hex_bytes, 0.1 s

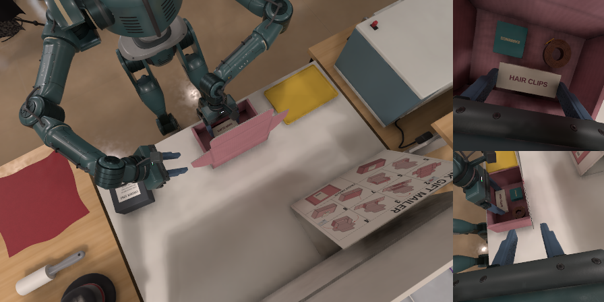R -169 743 204, 61 73 30, 47 -3 -88, 40. L -46 904 387, 13 97 -23, -87 0 -50, 97. Base. Camera 1826, -4 95 31, 100 4 0

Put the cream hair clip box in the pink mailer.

800800800800800800A1C7ED8008497F38057F534A800800800
